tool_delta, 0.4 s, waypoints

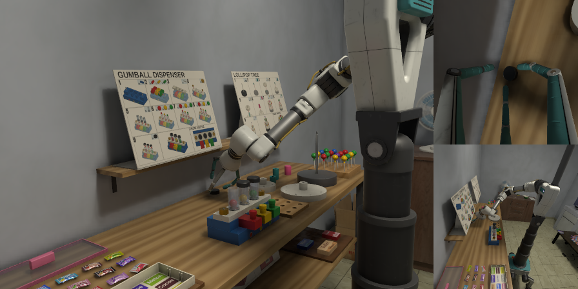R -19 396 1425, -38 72 58, 39 69 -61, 62, tips 0 -38 199, 33 19 199, -32 18 199. Base. Camera 1235, -1 16 99, 100 4 0

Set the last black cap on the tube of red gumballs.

R500498523500500500492t500501500i499499500m501500500 B500500500
